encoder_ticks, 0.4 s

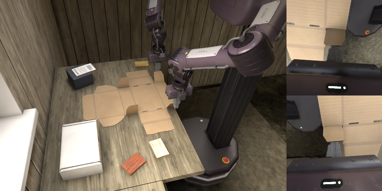R joints 66 39 -111 102 -55 -24 58, 349 -143 857, -1 4 -100, 100 0 -1, 0. L joints 66 41 -111 103 -55 -25 58, 347 147 857, 0 -4 -100, -100 -1 0, 0. Torso joints 887. Base. Camera 686 805 1565, -19 -72 -67, -97 25 1
2796,2496,790,3212,1417,1773,2708,0,2796,2509,786,3221,1426,1769,2707,0,887,0,0,2048

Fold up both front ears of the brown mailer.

2765,2474,816,3202,1487,1797,2681,0,2774,2488,800,3215,1506,1800,2679,1,888,0,0,2048
